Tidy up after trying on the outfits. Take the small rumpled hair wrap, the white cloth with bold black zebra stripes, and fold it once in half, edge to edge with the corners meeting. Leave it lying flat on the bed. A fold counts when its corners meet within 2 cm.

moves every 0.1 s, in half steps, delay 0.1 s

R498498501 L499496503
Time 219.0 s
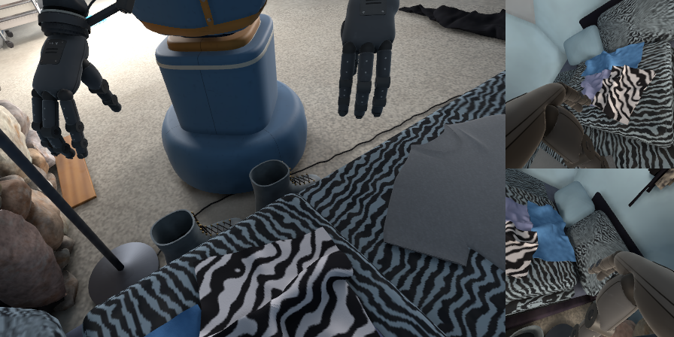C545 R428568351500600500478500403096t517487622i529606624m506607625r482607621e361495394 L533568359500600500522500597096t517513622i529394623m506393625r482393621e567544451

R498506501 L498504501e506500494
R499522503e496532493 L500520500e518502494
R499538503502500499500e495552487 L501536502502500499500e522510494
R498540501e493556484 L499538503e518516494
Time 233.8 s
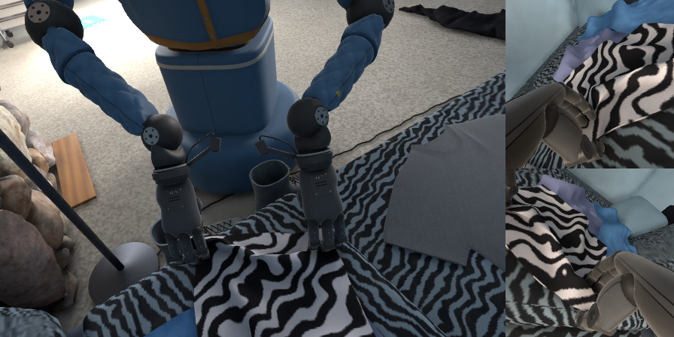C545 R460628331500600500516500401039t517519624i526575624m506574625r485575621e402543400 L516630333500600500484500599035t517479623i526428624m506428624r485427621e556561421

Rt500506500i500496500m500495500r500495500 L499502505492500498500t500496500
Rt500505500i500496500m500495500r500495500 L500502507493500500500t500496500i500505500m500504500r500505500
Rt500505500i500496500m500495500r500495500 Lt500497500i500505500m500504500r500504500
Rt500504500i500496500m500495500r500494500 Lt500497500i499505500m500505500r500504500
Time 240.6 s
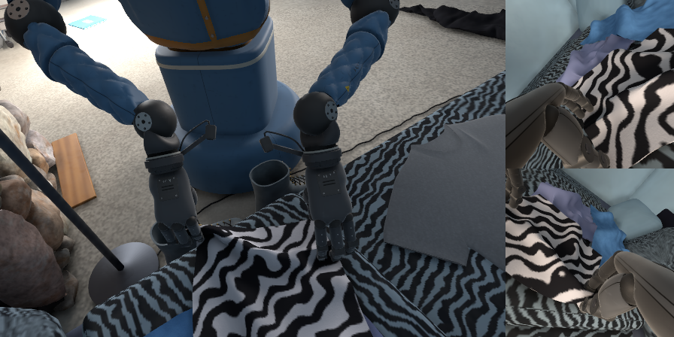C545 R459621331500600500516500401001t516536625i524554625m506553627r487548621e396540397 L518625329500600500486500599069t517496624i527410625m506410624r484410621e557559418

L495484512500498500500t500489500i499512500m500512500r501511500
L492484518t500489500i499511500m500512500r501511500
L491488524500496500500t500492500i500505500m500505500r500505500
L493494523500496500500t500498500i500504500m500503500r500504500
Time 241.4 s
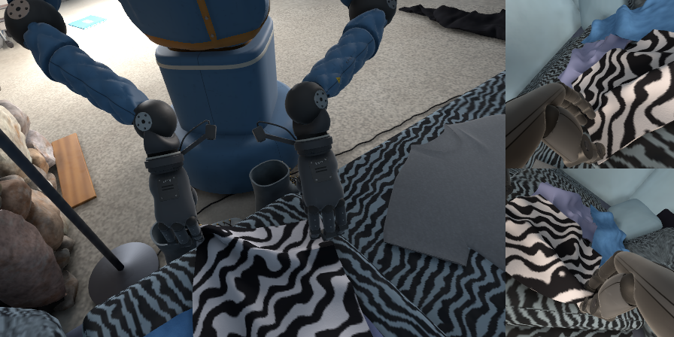C545 R459621331500600500516500401001t516536625i524554625m506553627r487548621e396540397 L516624335500600500482500598039t517481623i526426624m506425624r485424621e557560423

L500520500t500501500
L500518500
L500516500
L500512500
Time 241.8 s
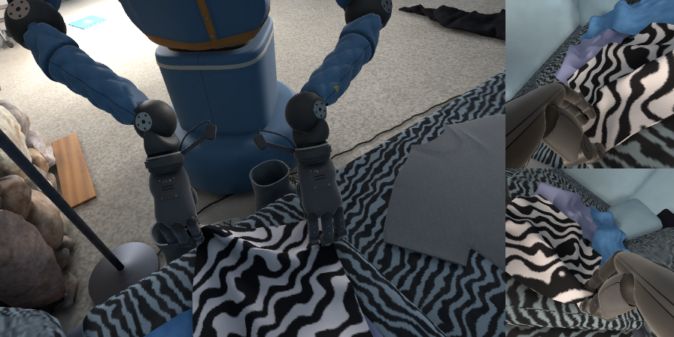C545 R459621331500600500516500401001t516536625i524554625m506553627r487548621e396540397 L516629335500600500482500598040t517482624i526425625m506425624r485424621e555562423

L500508500
hold
L499502503t500499500i500499500
Li500498500m500499501
Lm500498501
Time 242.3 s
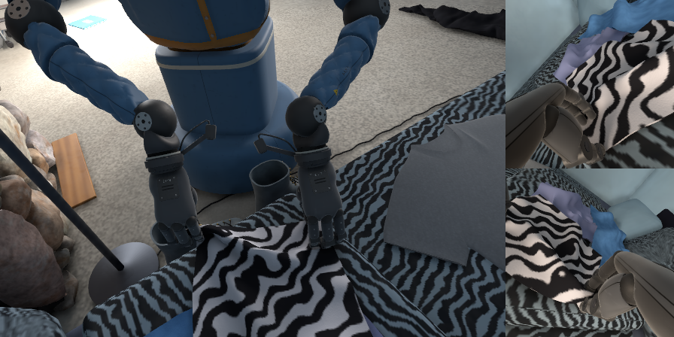C545 R459621331500600500516500401001t516536625i524554625m506553627r487548621e396540397 L516630335500600500482500598040t517482623i526426624m506426624r485424621e555562423

Lt500498500i500501500m500500501r500502500
Lt500495500i500504500m500505500r501506500
hold
Lt500495500i500505500m500505500r501506500
Lt500495500i500505500m500505500r501506500
Lt500495500i500505500m500505500r501506500
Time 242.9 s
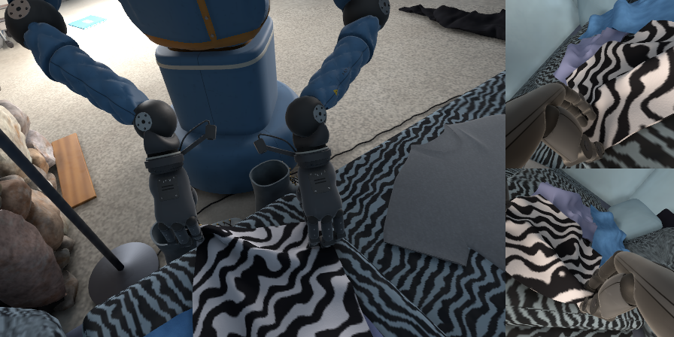C545 R459621331500600500516500401001t516536625i524554625m506553627r487548621e396540397 L516630335500600499482501598035t516480624i526429625m506429625r485431621e554562423

Lt501494500i499505500m500506500r501506500
Lt501494500i499506500m500506500r501506500
Lt501493500i499506500m500506500r501506500
Lt500493499i499507499m500507499r501506499
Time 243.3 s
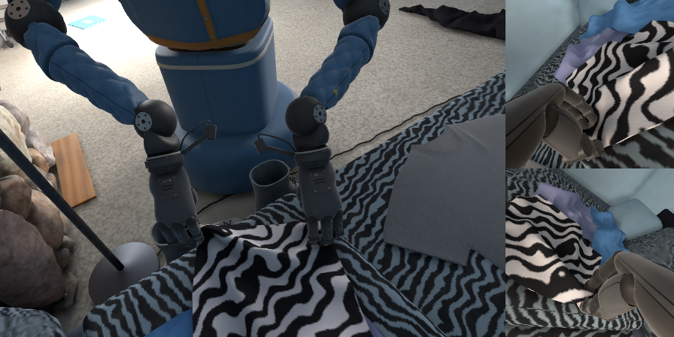C545 R459621331500600500516500401001t516536625i524554625m506553627r487548621e396540397 L516630335500600499482501598027t516477624i525434625m506434625r486439621e554562423

Lt500492499i499507499m500502499r501506499
Lt500493499i499507499r501506500
Lt500494500
Lt500494500i499505500r500505500
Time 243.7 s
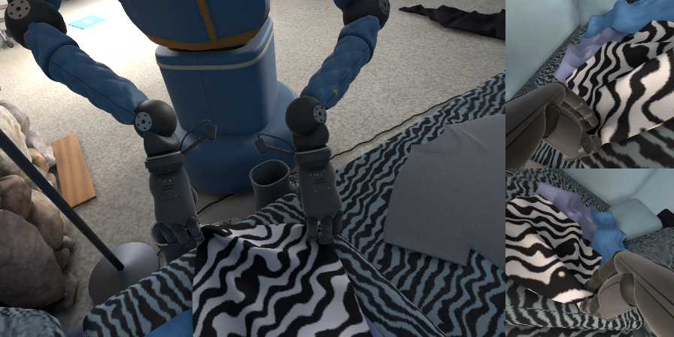C545 R459621331500600500516500401001t516536625i524554625m506553627r487548621e396540397 L516630335500600499482500598015t516471624i525441625m506437625r487447621e554562423

Lt500493500i500505500r500505500
Lt501497499i499506500
Li499508499
Li499509498
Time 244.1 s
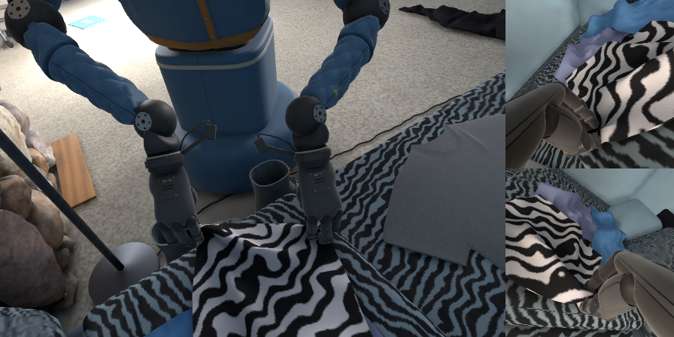C545 R459621331500600500516500401001t516536625i524554625m506553627r487548621e396540397 L516630335500600500482500598012t516468624i524444626m506437625r487452621e554562423

Lt501487497i499508497m500502499r500496500
Lt503475492i499513494m500506498
Lt504466485i499518491m500509497
R499494503 L500490504t504468485i498520490m500508497
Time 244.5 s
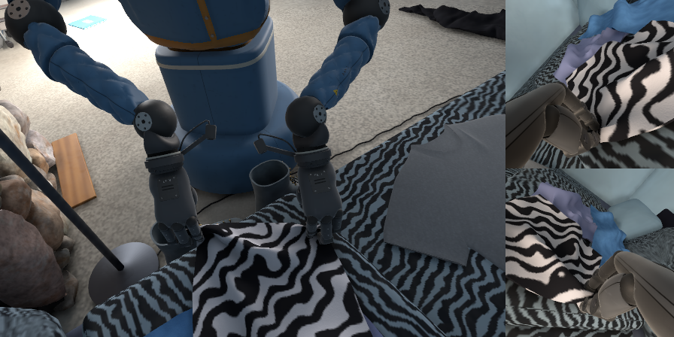C545 R459621331500600500516500401001t516536625i524554625m506553627r487548621e396540397 L516630335500600500482500598004t517464623i524447625m506439624r487450621e554562423

R499490503e498506504 L500472507t505469485i498521490m500507497
R498482504499498498500e490506503 L498450508i498522490r500501500e519486496
R496474505499494498500e484502500 L494432513t506480490e523482496
R497454502500494500500e477490493 L493420520500498500500
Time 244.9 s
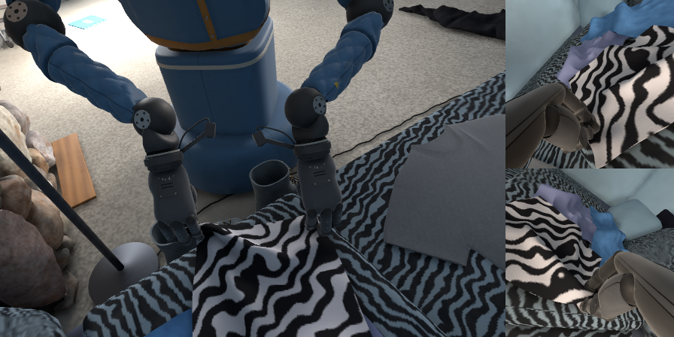C545 R459619332500600500516500401001t516536625i524554625m506553627r487548621e394541397 L515624336500600500482500598000t514452619i524451624m506443622r487449621e557561424

R497446502500494500500 L491428524500496500500t507479489m500505498r500501500
R498464501 L495458515i499516491r500499500
hold
hold
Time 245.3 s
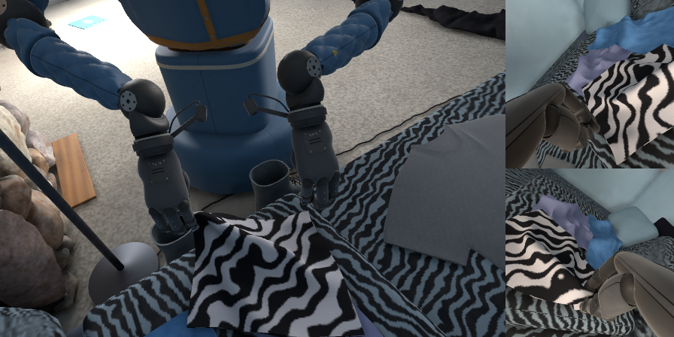C545 R458611332500600500520500402001t516536625i524554625m506553627r487548621e389538396 L514611340500600499481501598000t513452619i524452624m506443622r487450621e561558425

R499496503 L498496501t507483491i499514493m500505498
Lt505490495i499509496m500502500
R498496501 Lt504498499i500504499m500500501
Lt502505501i500501500m500497501
Lt502507502i500500501m500497502
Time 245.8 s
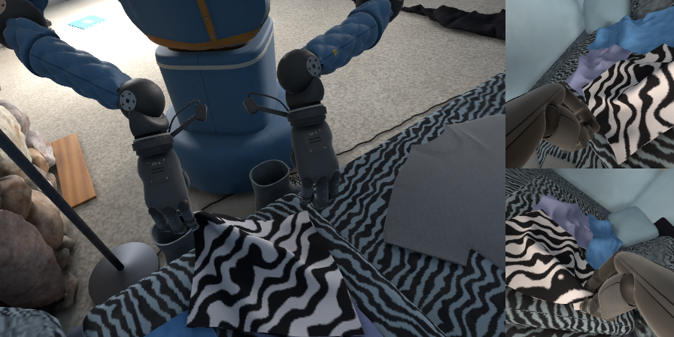C545 R458611332500600500520500402001t516536625i524554625m506553627r487548621e389538395 L514611340500600500481500598000t514453620i524449625m506442623r487448621e561558425

Lm500498501
Lt502504501i500499500
Lt501507501i500498501m500502500
Lt500503501m500505500
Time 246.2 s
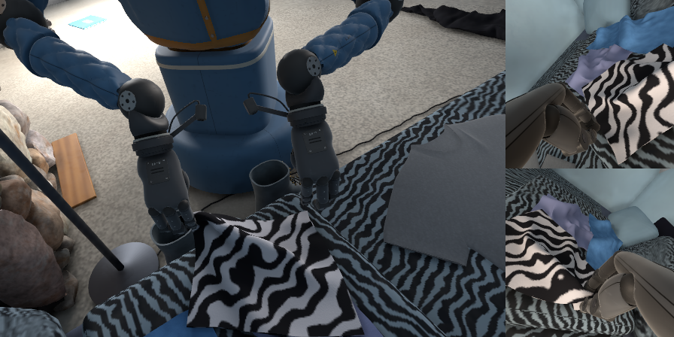C545 R458611332500600500520500402001t516536625i524554625m506553627r487548621e389538395 L514611340500600500481500598000t514459621i524449625m506440625r487448621e561558425

Lt501509501i501486501m500497500r499489500
L497500499500498500500t501513501i501484500m500490500r498483501
L495504499t501517501i502482500m500484500r498481500
L493510497500496500500t501517500i502483499m500483500r498483499
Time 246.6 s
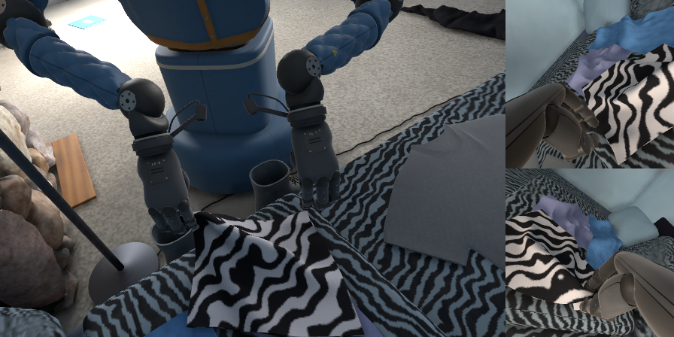C545 R458611332500600500520500402001t516536625i524554625m506553627r487548621e389538395 L514611340500600500480500598015t516469623i525438626m506438625r486439622e561558424

L492514498500496500500t500512500i501488499m500488500r499488499
L491518496500496500500t501506501i501494499
L492522495499496498500
L492522498499496498500
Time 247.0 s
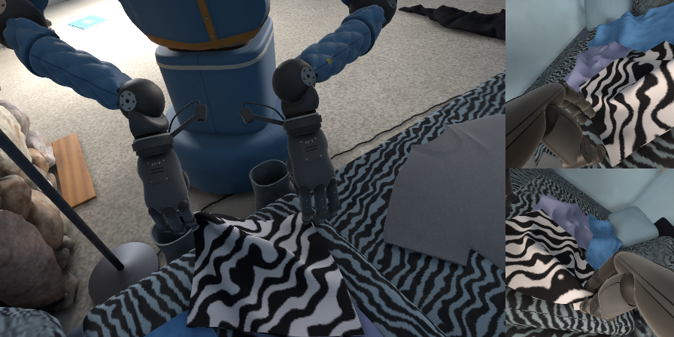C545 R458611332500600500520500402001t516536625i524554625m506553627r487548621e389538395 L512615339500600500477500597048t516485623i526421625m506421625r485421621e557561424

L493522500500496500500
L495524499
L496524498500498500500
L497522499
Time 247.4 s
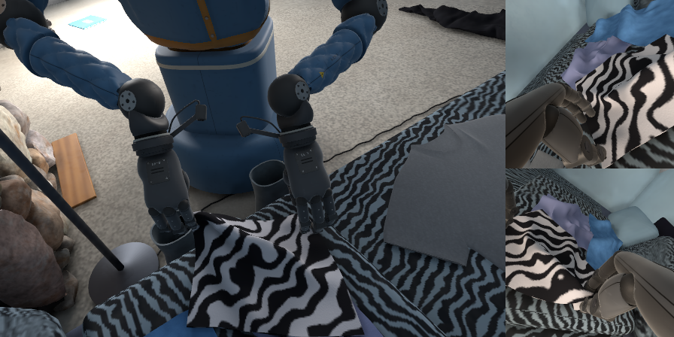C545 R458611332500600500520500402001t516536625i524554625m506553627r487548621e389538395 L511621338500600500475500597049t517486624i526421625m506420625r485421621e553563424

L500522500
L501520502
L499518503
L499516503
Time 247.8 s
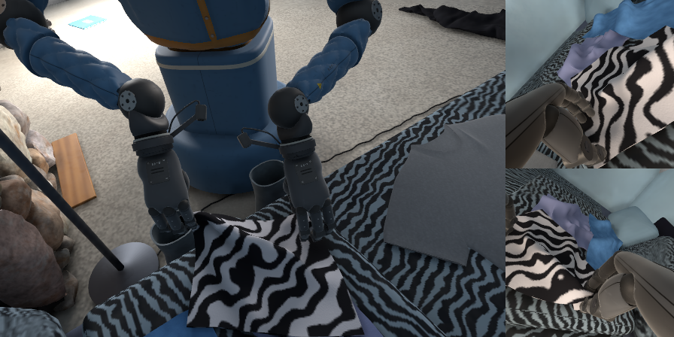C545 R458611332500600500520500402001t516536625i524554625m506553627r487548621e389538395 L511627338500600500474500597049t517486624i526421625m506420625r485421621e551565424

L498512501
L500508500
L500504500
Li500499500
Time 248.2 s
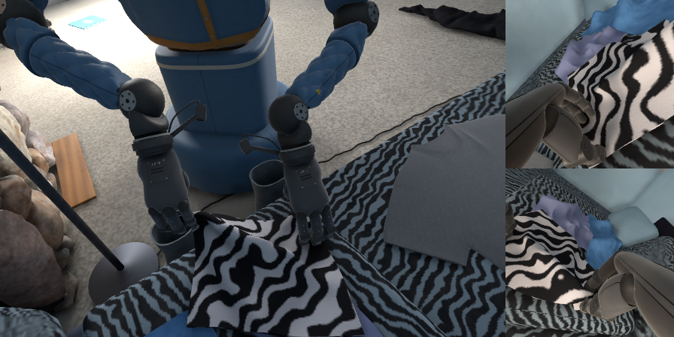C545 R458611332500600500520500402001t516536625i524554625m506553627r487548621e389538395 L511630338500600500474500597049t517486624i526422625m506421624r485421621e550565424

Lt500500499
L499502503t500499499i500498500
L499502503500500500500
Lm500498500
Lt500494500i500504500m500504500r500505500
hold
L499502503i500504500r500505500
